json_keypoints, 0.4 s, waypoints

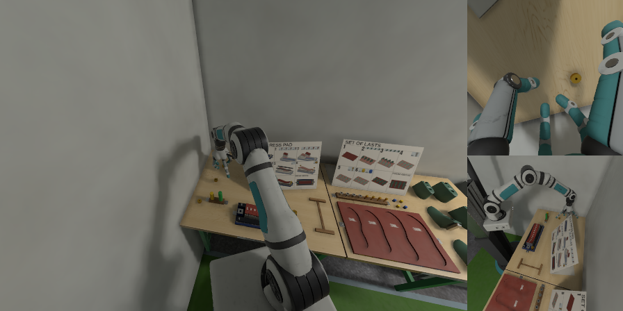R 719 87 882, 0 0 -100, 12 99 0, 41, tips 0 -29 147, 111 -36 129, 16 23 146, -17 23 147, -111 -36 129. Base. Camera 24 169 1634, 70 -16 -69, -23 -97 0
{"arm": {"points": [719.6, 87.3, 1002.0, 715.2, 57.0, 882.1, 722.8, 117.4, 882.0], "thumb": [0.0, -28.8, 146.8], "index": [111.3, -36.2, 129.4], "middle": [16.5, 22.7, 146.2], "ring": [-16.8, 22.9, 146.6], "little": [-111.5, -35.9, 129.4]}, "base": [0.0, 0.0, 0.000]}

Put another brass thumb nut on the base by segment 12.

{"arm": {"points": [773.4, 67.5, 972.2, 776.9, 37.0, 852.3, 770.1, 97.3, 852.1], "thumb": [0.0, -28.1, 147.0], "index": [111.2, -36.4, 128.7], "middle": [16.4, 22.6, 146.3], "ring": [-16.8, 22.8, 146.6], "little": [-111.7, -35.9, 129.1]}}
